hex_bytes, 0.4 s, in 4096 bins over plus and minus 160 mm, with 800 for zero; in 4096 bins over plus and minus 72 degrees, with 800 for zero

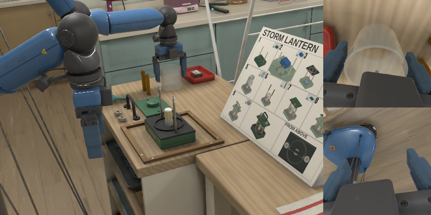R -165 379 720, 1 100 0, 10 0 -99, 94. L -4 492 1410, 0 100 0, -94 0 -34, 94. Base. Camera 539, -3 40 92, 100 8 0

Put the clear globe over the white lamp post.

800800800800800800000800800800800800800445800800800
